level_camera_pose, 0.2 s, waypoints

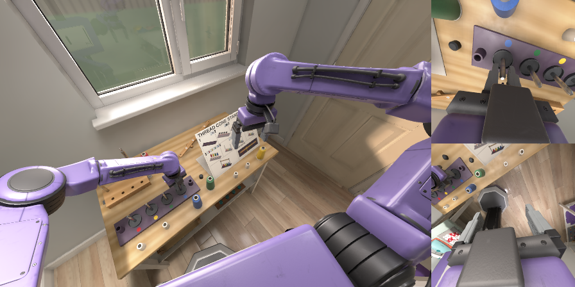R 112 349 317, 0 100 0, 95 0 31, 94. L -187 691 320, 0 100 1, -71 0 -70, 22. Base. Camera 778, 0 76 65, 100 0 0
R528587329500600500595500531094 L453673330500600501429500430022 B500500500

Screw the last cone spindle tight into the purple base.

L453673330500600500484500401022
